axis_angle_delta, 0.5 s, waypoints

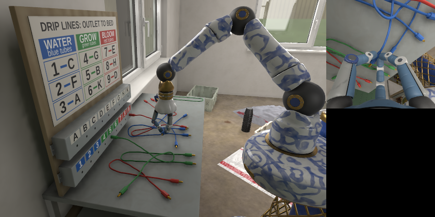R 457 -242 83, 0 0 -100, -97 24 0, 4, tips 0 -18 145, 5 1 145, -6 2 145. Base. Camera 608 530 529, -16 -90 -40, -98 18 0

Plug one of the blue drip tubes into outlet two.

position: 0.9 0.9 4.4; rotation: -0.03 -0.12 -0.99 6.5; gripper: 0.0; thumb: 0.0 0.3 0.2; index: -0.1 0.1 0.1; middle: 0.3 0.0 0.2
base: 0.0 0.0 0.0
